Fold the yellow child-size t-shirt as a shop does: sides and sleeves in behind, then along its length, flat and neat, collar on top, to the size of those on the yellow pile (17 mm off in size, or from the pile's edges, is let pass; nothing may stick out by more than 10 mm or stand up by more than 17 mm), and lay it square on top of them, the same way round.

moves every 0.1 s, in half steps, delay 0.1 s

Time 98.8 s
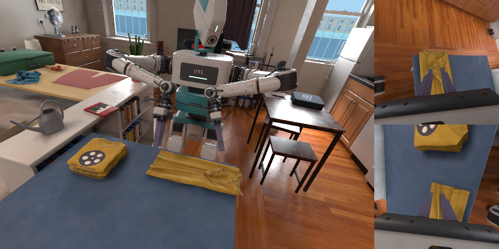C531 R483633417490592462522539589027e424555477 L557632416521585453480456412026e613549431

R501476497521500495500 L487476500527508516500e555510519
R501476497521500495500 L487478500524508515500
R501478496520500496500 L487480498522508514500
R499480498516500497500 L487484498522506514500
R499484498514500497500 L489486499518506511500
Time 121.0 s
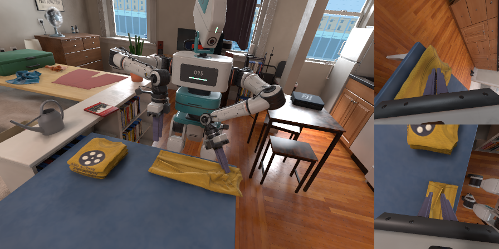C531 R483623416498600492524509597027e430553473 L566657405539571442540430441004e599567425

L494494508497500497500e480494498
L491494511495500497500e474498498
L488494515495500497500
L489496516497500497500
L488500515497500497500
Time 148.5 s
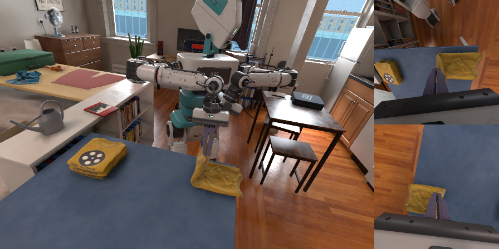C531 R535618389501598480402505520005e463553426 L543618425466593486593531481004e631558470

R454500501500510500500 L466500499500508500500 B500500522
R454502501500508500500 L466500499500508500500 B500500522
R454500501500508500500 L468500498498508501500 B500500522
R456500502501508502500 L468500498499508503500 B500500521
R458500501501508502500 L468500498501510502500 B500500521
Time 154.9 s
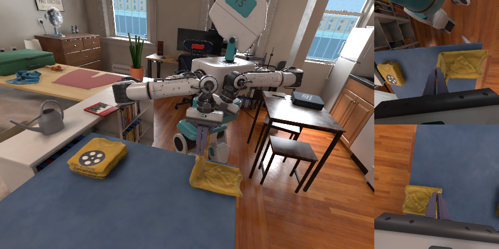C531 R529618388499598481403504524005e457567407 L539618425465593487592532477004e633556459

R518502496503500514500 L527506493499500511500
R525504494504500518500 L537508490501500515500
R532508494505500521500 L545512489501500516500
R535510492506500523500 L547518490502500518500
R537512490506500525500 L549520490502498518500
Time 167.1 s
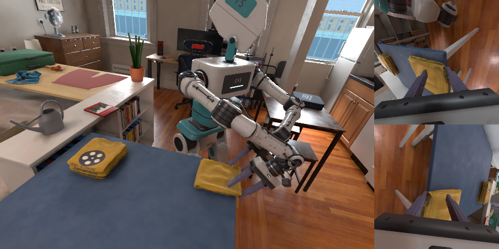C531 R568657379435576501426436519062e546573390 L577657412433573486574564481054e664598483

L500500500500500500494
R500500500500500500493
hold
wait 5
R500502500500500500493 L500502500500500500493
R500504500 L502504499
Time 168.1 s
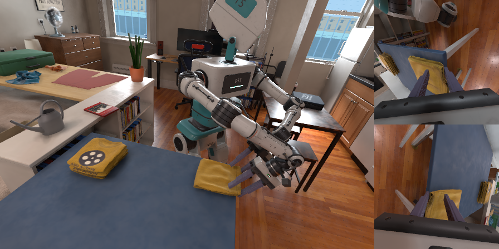C531 R568657379435576501426436519048e546573390 L577657412433573486574564481048e664598483

R502506499 L503506501
R504506499500500500493 L504506501500500500493
R506506500 L506506498
R506506500500500500493 L506504498500500500493
R506506498 L506504498
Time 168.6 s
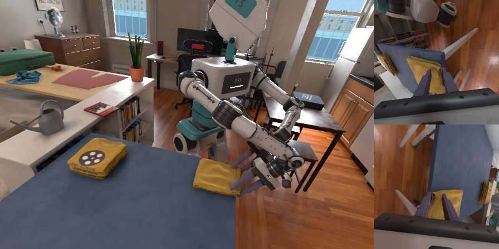C531 R569659379435576501426436519028e547575391 L578659411433573485574564481027e664599483

R506504498500498500493 L506506498500500500493
R506504498 L506506500
R506506498498500501493 L506504500500500500493
R506506498 L506504498
R504504499500500500495 L506504498500500500495
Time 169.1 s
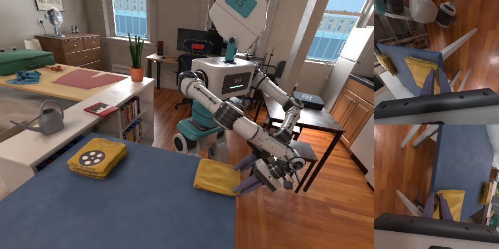C531 R571660379434575500426436519014e549576392 L579660411433573486574564480014e664600484

R502502499
R502502499500500500497 L502502499500498500497
Re503492503
hold
hold
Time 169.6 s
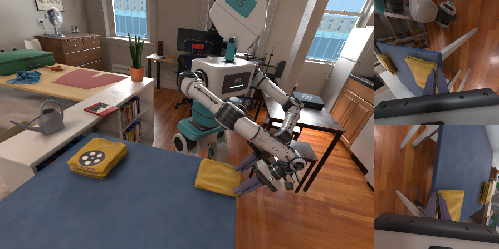C531 R571660379434575500426435519007e551575393 L580660411433572485574565481007e664600484

R500504500501500497497 L500504500501502497497
hold
hold
hold
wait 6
Le506480494
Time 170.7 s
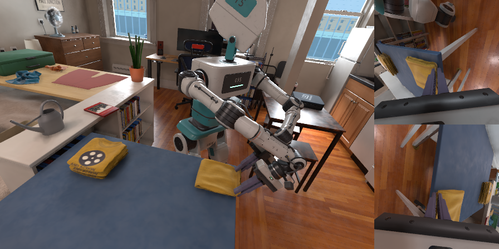C531 R571660379434575501426435519007e550575393 L580660411433573486574564481006e664600484

Le508460485
Le507448483
L500504500e501444478
Le500446481
Le496450480
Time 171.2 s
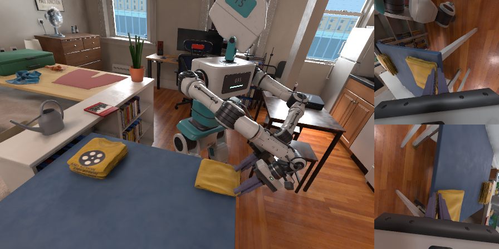C531 R571660379434575501426435519007e550575393 L579660411433573485574564481006e665587479

Le495456485
R500502500 L502502499
R500498500 L500498500
R500490500 L498490501
R498484501 L496484501
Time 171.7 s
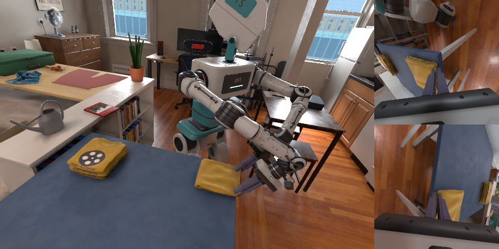C531 R571659379434575501426435519006e549574392 L579659411433573486574564481006e665581477

R496476501 L496476501e501474497
R494468502 L492468503
R490462501499500498500 L489462504499500498500
R486456503499500496500 L486456503499500496500
R482450504499500496500 L482452504499500496500
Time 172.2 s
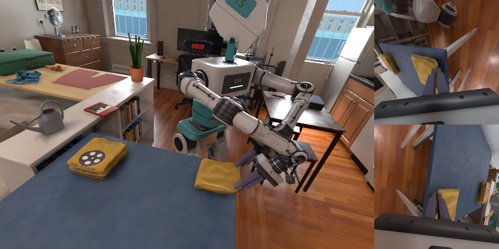C531 R569651379436577500425437519006e544568389 L578651412434574485575563481006e665572476

R480446504499502496500e463456489 L480448504499500496500
R477446506498502494500e459450491 L477446506498500494500
R473446507497500492500 L473446507497500492500
R469448508499500490500 L469448508498502488500
R467450509497500486500 L467450509497502486500e460420488
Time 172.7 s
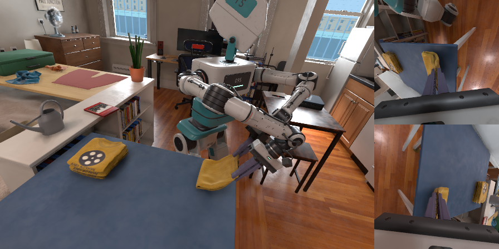C531 R563636381441581498421443520006e530555387 L571636413439578483579557480006e660556474

R465450510497500484500 L463450510497500484500e450414489
R463450508497500484500 L461450511497500484500e449422494
R463452508497502484500 L461452509494500483500e444428496
R463454508496502482500 L463454508494500481500
R461456509496500480500 L463454510495500479500
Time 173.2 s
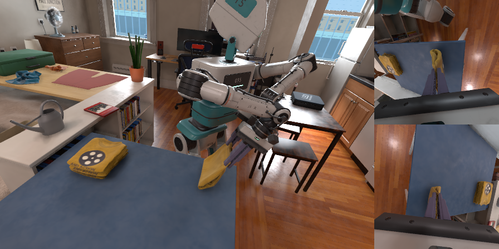C531 R553623383455589495413457523006e507547387 L561623416452586480587543478006e645534473

R463456510495500479500 L463454510495500479500
R465454510495500479500 L466456507495500479500
R471454508495500479500 L470454506495500479500
R477452506496500480500 L477452506495500479500e438456517
R482452504496500482500 L483452506496502480500e447462518
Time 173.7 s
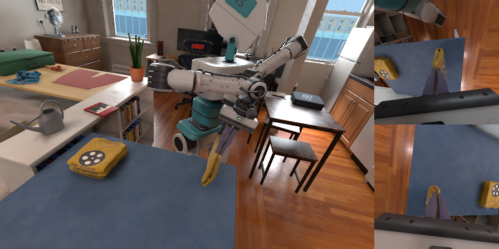C531 R544610386475596490405478524006e484547393 L552610418471593475594523476006e627519476

R488454502497500486500 L488454502497502484500e460472518
R492458503498502488500 L492458501498500488500
R496462501499502490500 L496462501496500489500
R496466501497500492500 L496466501497500491500
R498472501498500494500 L498474501497500492500e479486511
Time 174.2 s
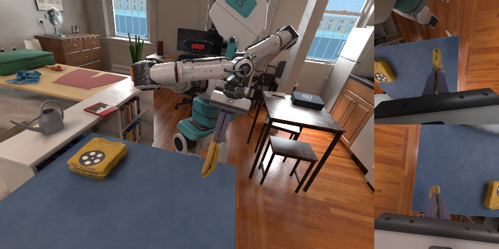C531 R541598387487598487404491525006e476547397 L549598419484595472596509475006e619514480

R499480498498500494500 L500482500498500494500e479486513
R499488498 L499486498499500496500e486490509
R500492500499500498500 L500492500
L500498500499500498500
hold
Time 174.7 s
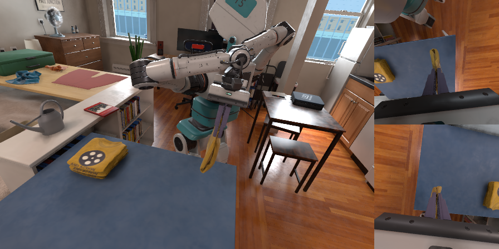C531 R541594386491599486403494525006e475547397 L549594419487595471597506475006e615511482

hold
hold
hold
hold
hold
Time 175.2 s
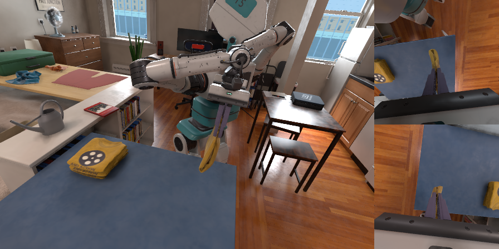C531 R541594386490599486403494525006e475547397 L549594419487595471597505475006e615511482

R500500500499500498500
hold
hold
hold
hold
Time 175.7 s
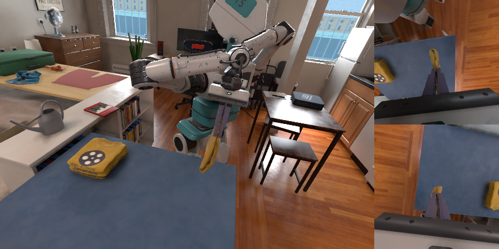C531 R541594386491599486403495525006e474547398 L549594419487595471597505475006e615511482

hold
hold
hold
hold
hold
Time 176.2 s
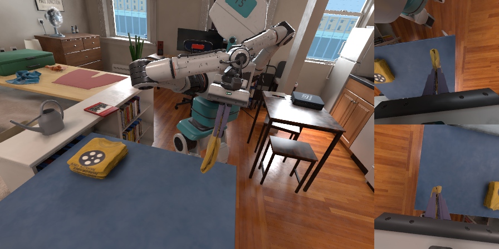C531 R541594386491599486403495525006e474547398 L549594419487595471597505475006e615511482

hold
hold
hold
hold
B499500500
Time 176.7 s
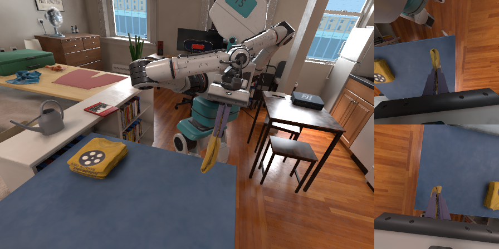C531 R541594386491599486403495525006e474547398 L549594419487595471597505475006e615511482

B492500500
B481500500
B469500500
B458500500
L499498503 B450500499
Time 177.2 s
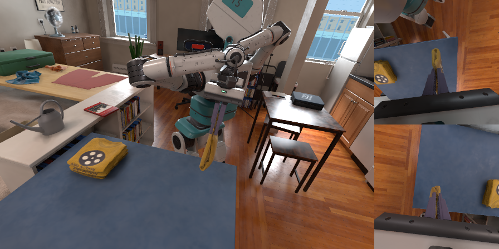C531 R535594394491599486403495525006e467547408 L543594426487595471597505475006e608512492

B443500499
B439500500
B436500500
B437500500
B439500500
